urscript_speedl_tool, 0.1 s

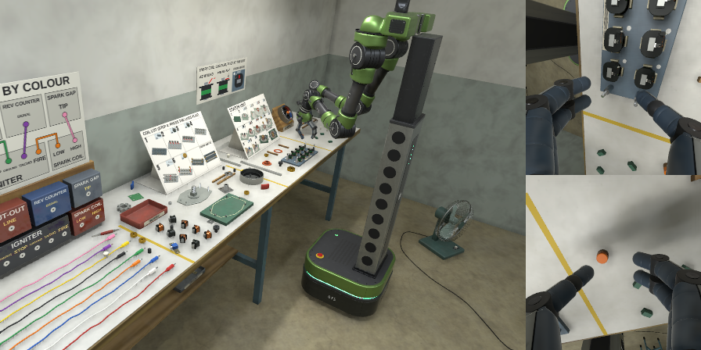R 341 821 2457, 0 100 0, 68 0 73, 44, tips 0 -31 145, 12 30 147, -12 31 147. L 334 807 2178, 30 94 -18, -81 34 48, 51, tips 0 35 146, 12 -34 147, -12 -33 147. Base. Camera 914, 4 45 89, 100 -9 0

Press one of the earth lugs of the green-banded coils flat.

speedl(in_tool([0.000, 0.000, 0.000, 0.00, 0.00, 0.00]), a=5) # right
rq_move(166) # right
set_thumb([0.000, 0.000, 0.000]) # right
set_index([0.000, 0.000, 0.000]) # right
set_middle([0.000, 0.000, 0.000]) # right
speedl(in_tool([0.002, 0.024, 0.073, 0.00, 0.00, 0.00]), a=5) # left
rq_move(121) # left
set_thumb([0.000, 0.000, 0.000]) # left
set_index([0.000, 0.000, 0.000]) # left
set_middle([0.000, 0.000, 0.000]) # left
set_base([0.000, 0.000, 0.00])
